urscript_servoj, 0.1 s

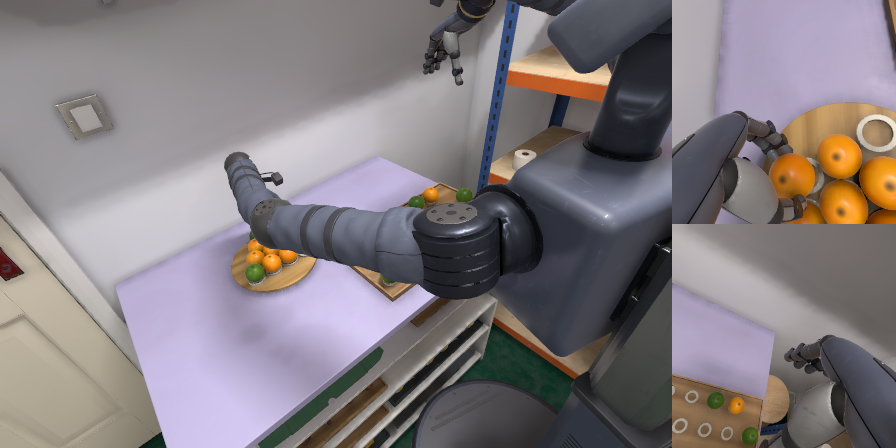R joints 118 27 -76 99 -96 101 -109, 501 -60 452, 0 0 -100, 100 0 0, 96, tips 15 -12 123, 21 106 124, 4 106 125, -13 107 122, -28 104 102. L joints 75 38 -70 40 87 -76 -47, 654 402 83, -25 23 -94, -66 67 34, 42, tips 15 -18 124, 23 -75 125, 6 -75 125, -10 -42 56, -22 -41 51. Torso joints 661. Base. Camera -197 464 706, 75 -23 -62, -38 -92 -11
servoj([2.0620, 0.4645, -1.3205, 1.7260, -1.6819, 1.7696, -1.9085]) # right
rq_move(0) # right
set_thumb([0.015, -0.012, 0.123]) # right
set_index([0.021, 0.106, 0.124]) # right
set_middle([0.004, 0.106, 0.125]) # right
set_ring([-0.013, 0.107, 0.122]) # right
set_little([-0.028, 0.104, 0.102]) # right
servoj([1.3139, 0.6676, -1.2207, 0.6906, 1.5219, -1.3347, -0.8206]) # left
rq_move(144) # left
set_thumb([0.015, -0.018, 0.124]) # left
set_index([0.023, -0.075, 0.125]) # left
set_middle([0.006, -0.075, 0.125]) # left
set_ring([-0.010, -0.042, 0.056]) # left
set_little([-0.022, -0.041, 0.051]) # left
set_torso([0.661])
set_base([0.000, 0.000, 0.0000])

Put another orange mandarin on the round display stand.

servoj([1.3142, 0.6695, -1.2221, 0.6980, 1.5179, -1.3323, -0.8152]) # left
rq_move(183) # left
set_thumb([0.015, -0.035, 0.120]) # left
set_index([0.022, -0.067, 0.124]) # left
set_middle([0.006, -0.065, 0.123]) # left
set_ring([-0.010, -0.043, 0.056]) # left
set_little([-0.021, -0.041, 0.051]) # left
set_base([0.000, 0.000, -0.0003])
